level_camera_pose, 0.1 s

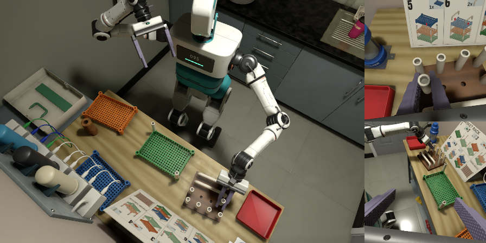R -92 738 705, 34 71 -62, -88 0 -48, 128. L 191 1074 136, -29 77 -58, -90 0 44, 19. Base. Camera 1163, 1 88 47, 100 -1 0
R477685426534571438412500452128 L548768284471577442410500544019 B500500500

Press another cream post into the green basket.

L543761290471577443411500545000
